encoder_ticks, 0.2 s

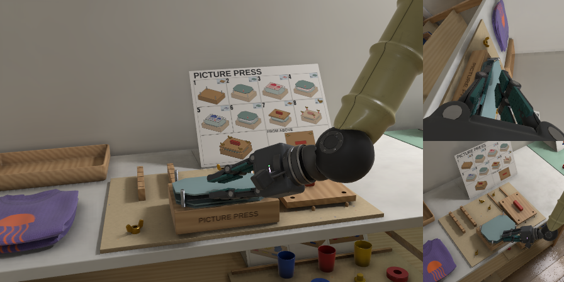R joints 119 13 38 129 -10 55 71, 654 123 103, 69 62 -39, 52 -5 85, 18. Torso joints 577. Base. Camera -13 318 376, 93 -25 -26, -26 -96 -4
3406,2193,2477,3520,1940,2676,2853,18,577,0,0,2048

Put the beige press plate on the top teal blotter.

3409,2186,2479,3544,1949,2702,2850,19,578,0,0,2048
